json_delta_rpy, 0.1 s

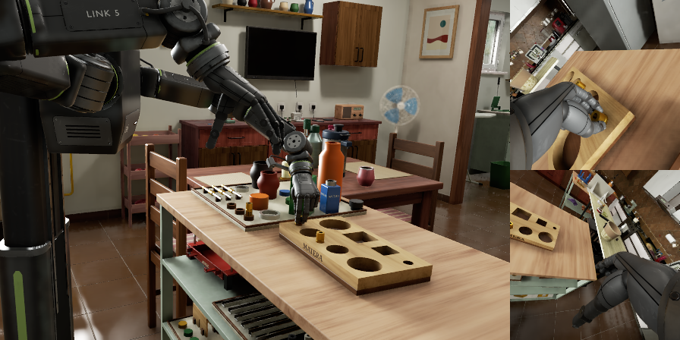R 360 -421 318, 0 0 -100, 98 -18 0, 81, tips 13 -10 103, 18 89 104, 3 90 105, -11 90 102, -24 88 86. L 547 12 56, -2 -3 -100, -9 100 -3, 12, tips 12 -25 105, 20 -50 105, 5 -50 105, -8 -36 47, -18 -35 43. Base. Camera 307 -1086 426, 11 97 -21, 99 -10 4

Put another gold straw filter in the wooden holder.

{"left": {"position": {"x": -0.1, "y": 0.6, "z": 0.9}, "grip": 0.00, "thumb": {"thumb_x": -1.0, "thumb_y": 8.0, "thumb_z": 2.0}, "index": {"index_x": 1.0, "index_y": -2.0, "index_z": 1.0}, "middle": {"middle_x": 0.0, "middle_y": -4.0, "middle_z": 2.0}}}
